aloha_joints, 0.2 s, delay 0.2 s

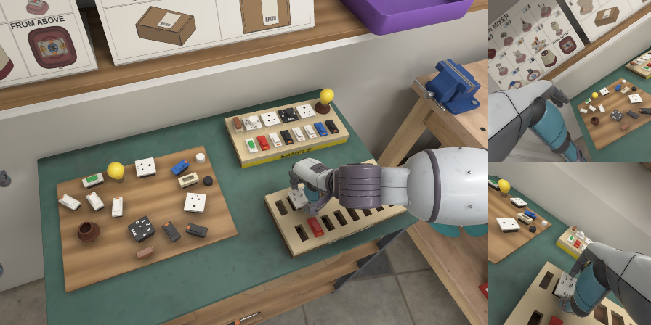R joints 117 63 -111 124 -136 60 -105, 650 -243 85, 0 0 -100, 100 4 0, 30, tips 22 23 153, 22 92 155, 9 56 78. L joints 87 62 -28 123 70 -105 44, 610 330 412, 0 0 -100, -100 0 0, 119, tips 22 14 152, 30 -130 154, 6 -130 154. Torso joints 483. Base. Camera 311 92 862, 52 -24 -82, -35 -94 5
[1.514, 1.080, -0.490, 2.151, 1.222, -1.828, 0.767, 1.00, 0.022, 0.014, 0.152, 0.030, -0.130, 0.154, 0.006, -0.130, 0.154, 2.034, 1.107, -1.943, 2.168, -2.369, 1.040, -1.839, 0.25, 0.022, 0.023, 0.153, 0.022, 0.092, 0.155, 0.009, 0.056, 0.078, 0.483, 0.000, 0.000, 0.000]

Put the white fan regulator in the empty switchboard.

[1.515, 1.079, -0.491, 2.151, 1.221, -1.829, 0.767, 1.00, 0.022, 0.014, 0.152, 0.030, -0.130, 0.154, 0.006, -0.130, 0.154, 2.034, 1.107, -1.937, 2.141, -2.305, 1.009, -1.860, 0.13, 0.023, 0.044, 0.149, 0.025, 0.071, 0.151, 0.009, 0.056, 0.078, 0.483, 0.000, 0.000, 0.000]
